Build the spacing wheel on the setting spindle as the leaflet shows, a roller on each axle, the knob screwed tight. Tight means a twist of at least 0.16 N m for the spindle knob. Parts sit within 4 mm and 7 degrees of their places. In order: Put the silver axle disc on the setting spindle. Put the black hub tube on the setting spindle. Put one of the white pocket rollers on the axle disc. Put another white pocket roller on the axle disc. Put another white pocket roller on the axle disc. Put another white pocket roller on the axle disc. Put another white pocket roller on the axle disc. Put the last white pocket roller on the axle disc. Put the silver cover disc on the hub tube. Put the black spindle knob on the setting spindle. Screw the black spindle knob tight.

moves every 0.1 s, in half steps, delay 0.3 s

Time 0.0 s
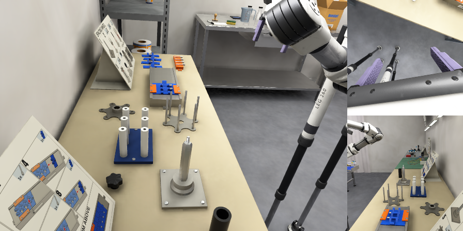C532 R588560472484599496441493580110e565523393

hold
R482504493498506502500
R458512481497514507500
R429524470496522513500e505528452
R410534464495530517500e515530436
R401538459493534518500e527522426
R397540458493536518500e529526427
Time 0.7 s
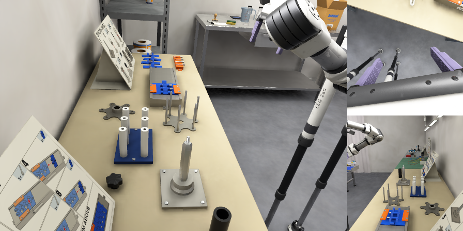C532 R578563468478597496450492586110e565526388

R397540460493536520500
R399540460493536520500e521546439
R399538460493534520500e535526439
R399538460493534520500e538526440
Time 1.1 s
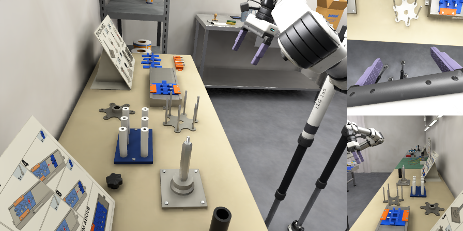C532 R558571460466594499475491596110e570533374

R399536460493536520500
R399538462493536520500
R402542463495534519500
R406550465495532519500
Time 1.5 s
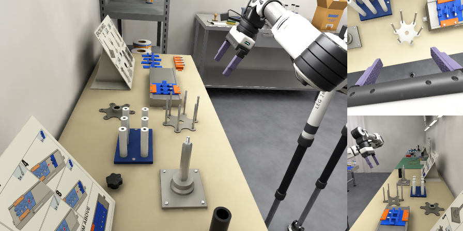C532 R540578453456590504496494600110e576540362

R421560470495526515500
R441572476496520511500
R463572487497512507500
R482566493501506504500
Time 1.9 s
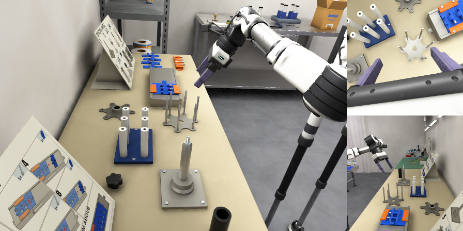C532 R521590445447584512520499598110e580551355

R496544499
R500522500
hold
R500500500
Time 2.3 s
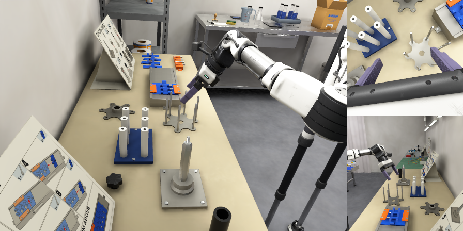C532 R517601444446583514524500597110e581559352

hold
R496502501500500500460
R480512502500498500460
R466528502500498500460
R464544503500498500500
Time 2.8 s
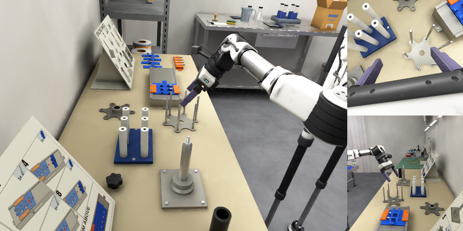C532 R517602444445583514524500597110e581560352

R472556501500498500460
R486560499500498500460
R496558501500500500464
R500546500
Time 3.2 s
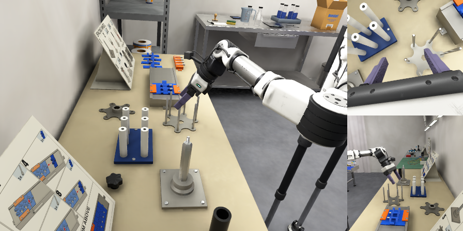C532 R510611444446583513522500597070e579564355

R500534500
hold
R500506500
R500500500500500500466
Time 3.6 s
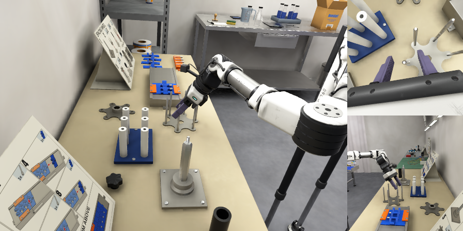C532 R510620444446583513523500597034e579569355

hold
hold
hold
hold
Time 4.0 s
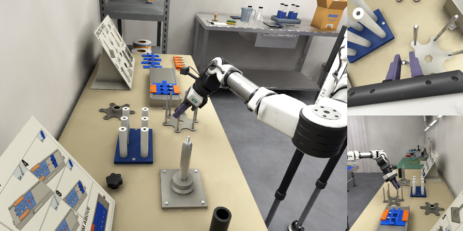C532 R510620444446583513523499597008e579570355

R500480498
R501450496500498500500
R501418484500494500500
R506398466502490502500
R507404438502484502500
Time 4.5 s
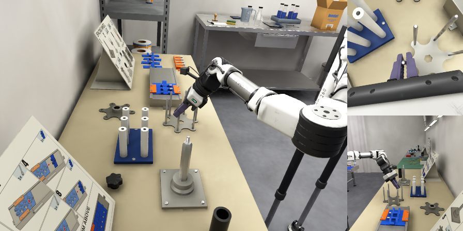C532 R510618444446583512523500597008e578567355

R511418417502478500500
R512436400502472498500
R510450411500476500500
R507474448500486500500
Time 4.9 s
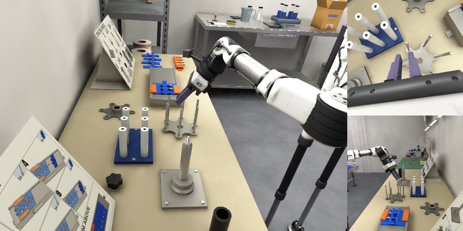C532 R511598433444583507512500599000e585558349

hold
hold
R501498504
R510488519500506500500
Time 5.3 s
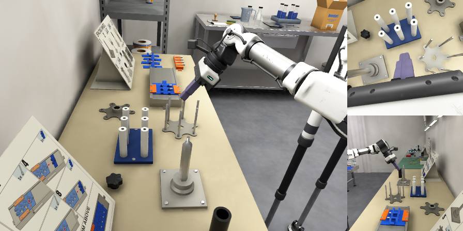C532 R513591421444583501501499600000e592555345

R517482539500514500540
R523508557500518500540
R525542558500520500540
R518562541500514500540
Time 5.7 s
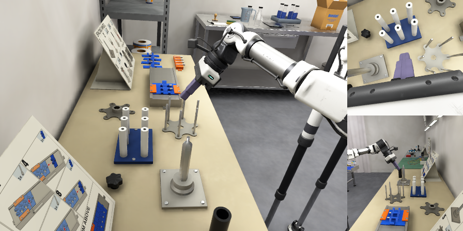C532 R514590423444583503503499600000e591554346

R510556519500506500540
R503534506500502500540
R500514502500500500540
R500502500500500500540
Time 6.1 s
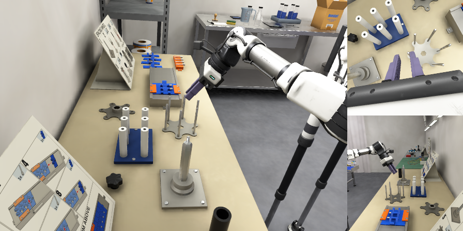C532 R518599433445583509515499599044e588559347

R500500498500500500538
hold
hold
hold
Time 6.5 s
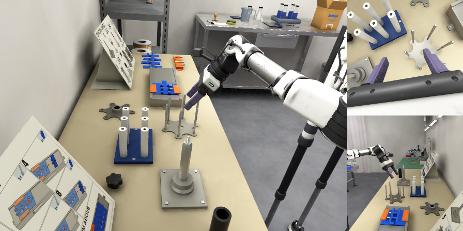C532 R518601434445583509515500599094e588560347

R482514503500500500460
R465528507500500500460
R461548507500500500460
R469558506
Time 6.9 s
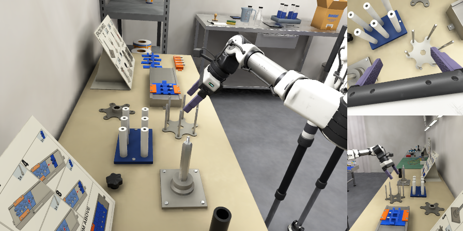C532 R518601433445583509515500599110e588560347

R482562503
R494560501500500500460
R500550500500500500460
R500536500500500500467
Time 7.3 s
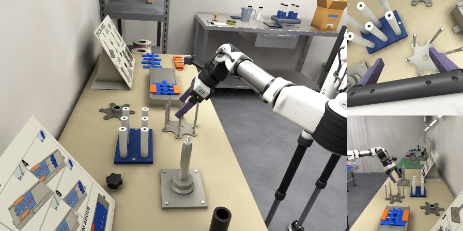C532 R511611435445583509515500599089e584566350

R500520500
hold
hold
R500500500500500500466
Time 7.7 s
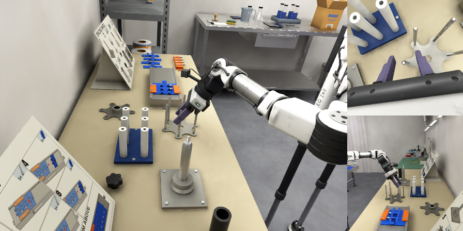C532 R511620435445583509515500599034e584570350

hold
hold
hold
R500494500
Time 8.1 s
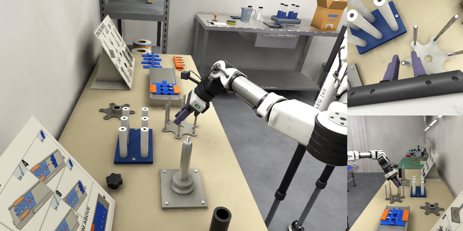C532 R510620435445583509515500599008e584570350

R500470500
R502438498
R502406491502496502500
R505390481502494502500
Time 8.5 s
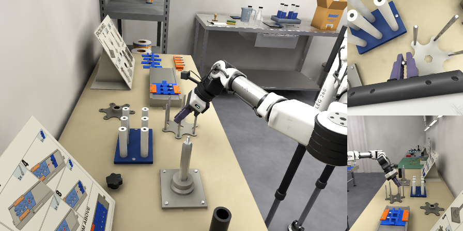C532 R511620435445583508515500599008e584569350

R507392460502488502500
R507402440502482500500
R509418417502476500500
R511432404502474502500
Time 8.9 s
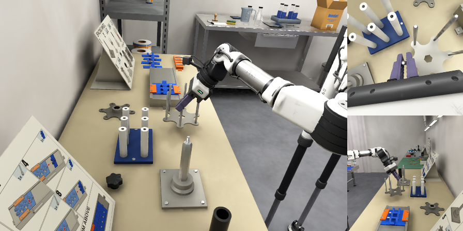C532 R511602432445583507513501599008e586559348

R516444397502472502500
R515446395502470502500
R515446394502470502500
R515448394502470500500
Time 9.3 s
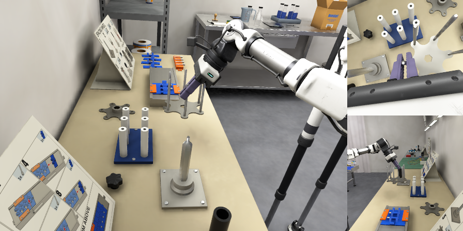C532 R513587415444583498497500600008e597552342

R515448395500470500500
R515448395500470502500
R515448395500470502500
R515448395502470502500
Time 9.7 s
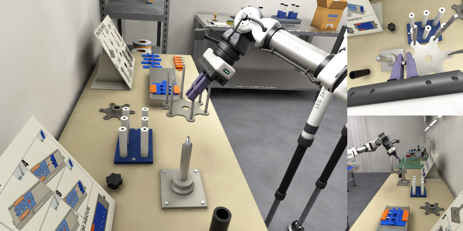C532 R516577394446583487476500597008e609548338

R516450397502472502500
R516462401502472502500
R514496420500478502500
R508530446500484502500
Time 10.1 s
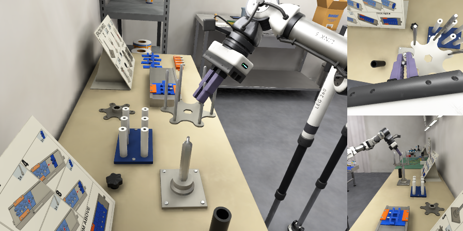C532 R519566370450583474455500589008e618544335

R503548473
R502544491
R502526502
hold
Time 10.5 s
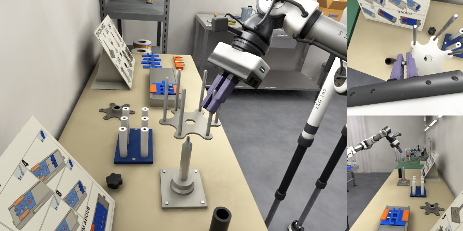C532 R521569357454583468444501583008e623545334

hold
hold
R499496506504500501500
R500494510504502501500
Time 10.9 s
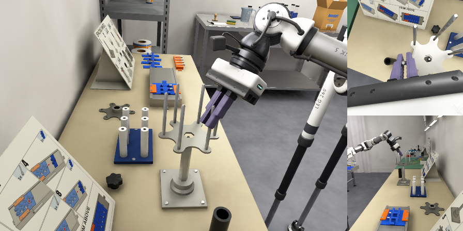C532 R521573357454583468444501583008e624547333

hold
R501496504
R500498502502500502500
hold
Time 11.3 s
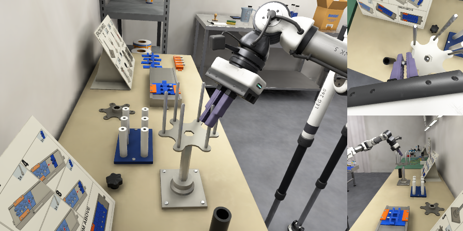C532 R521573359453583470445500584008e624547333

hold
R500508500
R500518502
R502524502
R502522502
R502520500
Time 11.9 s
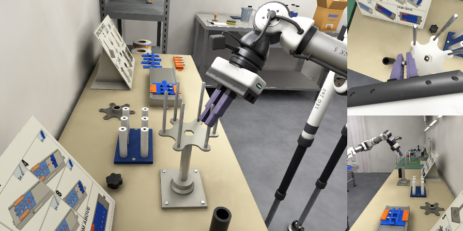C532 R521575359453583470445499584008e624549333

R500520500
R500522500
R500528502
R502544502
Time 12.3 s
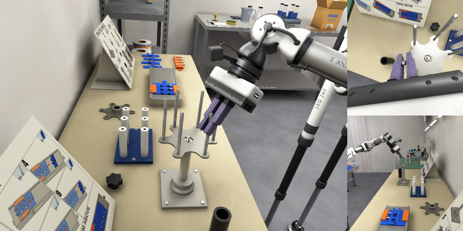C532 R521579359453583470445499584008e624551333

R502560500
R500572500
R500574500
R502574500
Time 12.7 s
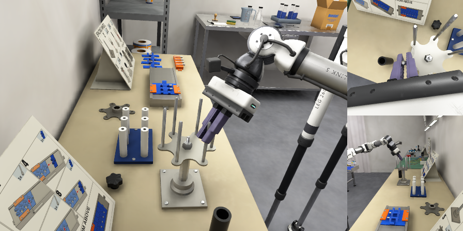C532 R521587359453583470445499584008e625556332

R502570502
R502558502
R502542502
R500522500
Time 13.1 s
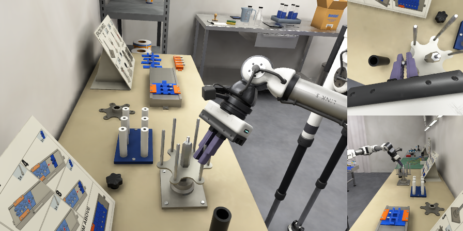C532 R521604359453583470445499584008e626564331

hold
hold
R502498502
hold
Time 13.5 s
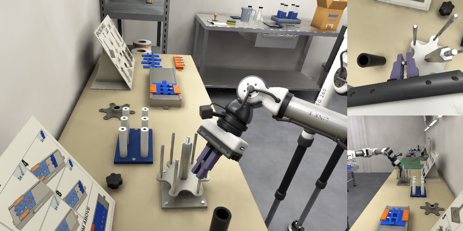C532 R521610359453583470445499584008e626567331

R500500500500500500518
R500500500
hold
hold
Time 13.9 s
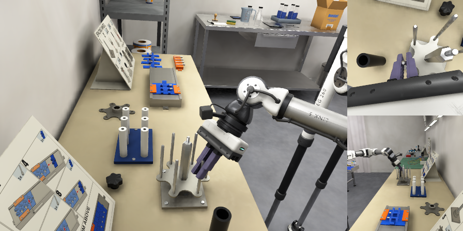C532 R521610359453583470445499584008e626567331

hold
hold
R500484502
R500458500
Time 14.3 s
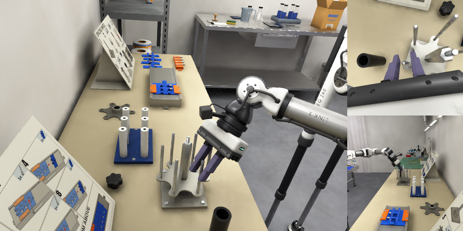C532 R521610359453583470445499584026e626567331

R504426497
R508404488500498500500
R521408470500496500500
R538434442500492500500
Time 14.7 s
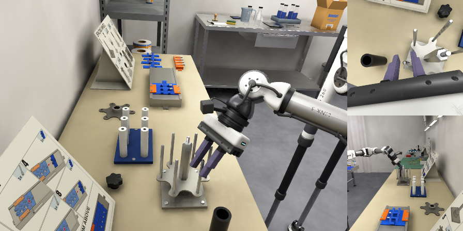C532 R521603359453583470445499584026e626563331

R553476421498490500536
R556514416498490500500
R548546430500492500500
R537566448500492500500
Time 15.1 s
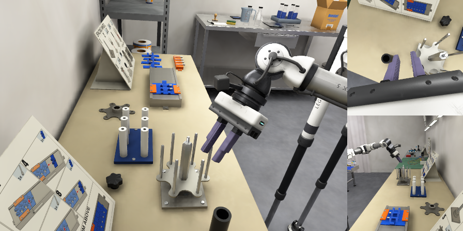C532 R530590346454583467441499581026e635557331

R523572469
R511564484
R503544495
R500522500
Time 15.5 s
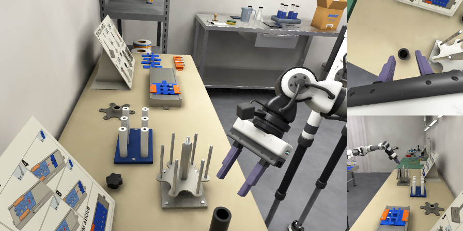C532 R536602337456583465437499578062e646565330

hold
hold
hold
R492516491
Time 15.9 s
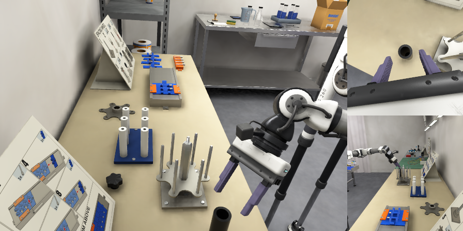C532 R536607337456583465437499578062e647568330

R485532484
R478544482
R481544483
R486540490
R495532495
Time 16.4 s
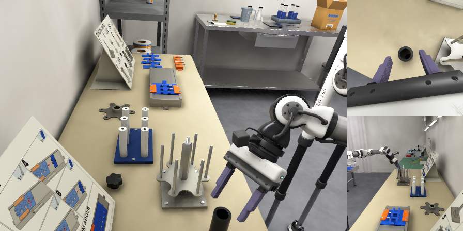C532 R534612334456583465437499578062e646570330

R498518500
hold
hold
R500500500500500500460
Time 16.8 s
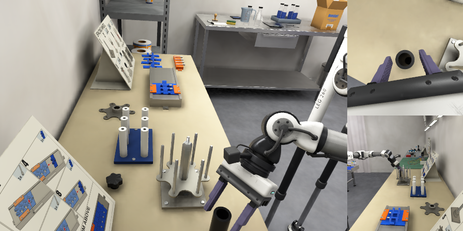C532 R532618333456583465437499578062e644574331

R500500500500500500460
R500500500500500500460
hold
R500498500500500500460
R500500500500500500462
R500494500
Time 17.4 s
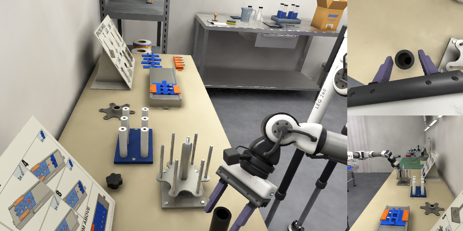C532 R532618333456583465437499578038e644574331

R500470500
R500440500
R498412502
R498396509500502500500
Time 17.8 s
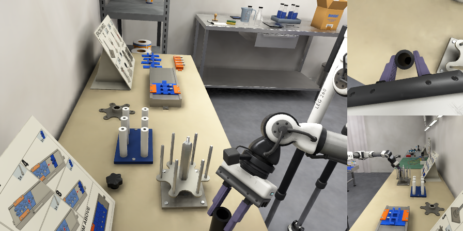C532 R532618333456583465437499578037e644573331

R490392522500504500500
R483396538500508500500
R474406556500512500500
R468416569500516500500
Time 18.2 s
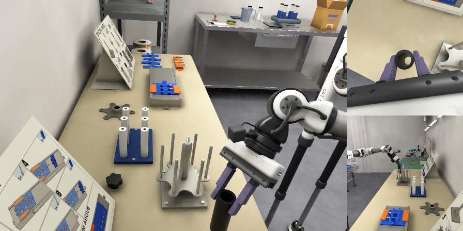C532 R531600334456583466438499579037e642563330

R462428580500518500500
R461436585500520500500
R460440589500520500500
R460440589500520502500
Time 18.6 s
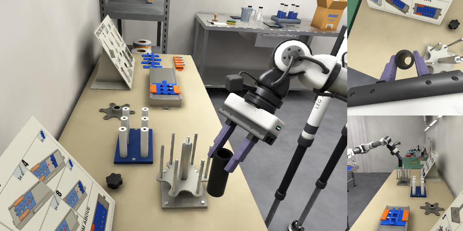C532 R525580348452583471447499585037e633553331

R461450587500520502500
R464468580500520500500
R475500553500514500500
R488526525
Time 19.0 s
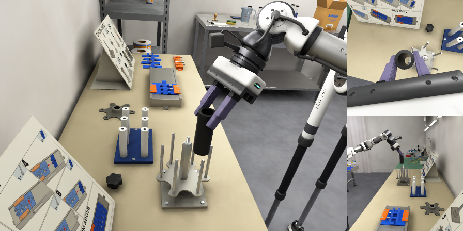C532 R518569363449583477457499590037e621545334

R497528505
R500512500
hold
hold
